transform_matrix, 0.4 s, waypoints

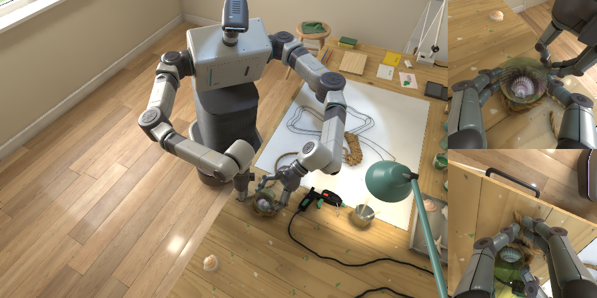R 760 -127 24, 4 4 -100, -94 34 -2, 3, tips 0 -13 147, 12 7 147, -12 8 148. L 819 -62 62, 13 -72 -68, -99 -17 0, 66, tips 0 43 145, 12 -39 146, -12 -40 147. Camera 1262 -301 945, -62 14 -77, 26 96 -4
right matrix: -0.340 -0.940 0.036 0.760 -0.939 0.342 0.044 -0.127 -0.054 -0.019 -0.998 0.024; gripper: 0.003; thumb: 0.000 -0.013 0.147; index: 0.012 0.007 0.147; middle: -0.012 0.008 0.148
left matrix: 0.118 -0.985 0.125 0.819 -0.671 -0.172 -0.722 -0.062 0.732 0.001 -0.681 0.062; gripper: 0.066; thumb: 0.000 0.043 0.145; index: 0.012 -0.039 0.146; middle: -0.012 -0.040 0.147

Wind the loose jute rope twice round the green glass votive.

right matrix: -0.049 -0.996 0.076 0.777 -0.992 0.058 0.114 -0.130 -0.118 -0.069 -0.991 0.025; gripper: 0.000; thumb: 0.000 -0.005 0.144; index: 0.012 0.001 0.145; middle: -0.012 0.002 0.145
left gripper: 0.051; thumb: 0.000 0.026 0.143; index: 0.012 -0.026 0.145; middle: -0.012 -0.026 0.145
